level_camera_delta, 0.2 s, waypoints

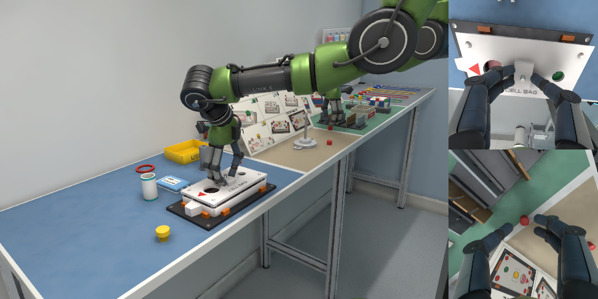R 406 360 1269, 1 100 -5, 21 -5 -98, 34, tips 0 -26 145, 12 25 146, -12 25 146. L -12 339 738, -2 100 -2, 67 3 74, 24, tips 0 20 144, 12 -21 146, -12 -21 146. Base. Camera 1248, -2 34 94, 100 5 0

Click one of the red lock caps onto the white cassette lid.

R500518499500500500493t500505499i500498500m500496500 L500509499500500500485t500479492i500517494m500517494 B500500500
